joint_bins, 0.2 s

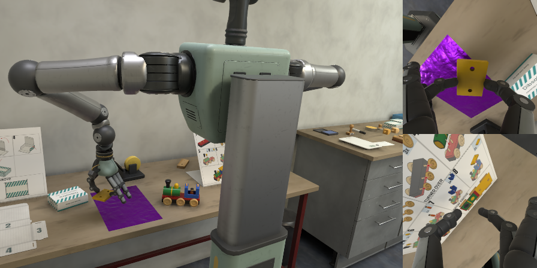R joints 97 84 -120 128 -62 -36 -95, 423 -438 191, 36 -21 -91, -72 -68 -13, 31, tips 0 -25 145, 23 102 129, 0 24 147, -23 103 129. L joints 82 66 -118 123 -60 -21 5, 352 318 99, 1 0 -100, 74 68 1, 44, tips 0 33 131, 23 -93 137, 0 -28 131, -23 -90 139. Torso joints 867. Base. Camera -735 571 669, 82 -50 -28, -50 -86 7

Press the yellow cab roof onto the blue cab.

128 128 128 128 128 128 128 63 128 128 128 128 128 128 128 128 128 128 128 128 130 98 131 141 115 124 130 59 128 127 128 128 132 130 128 129 128 128 129 129 128 128 128 128
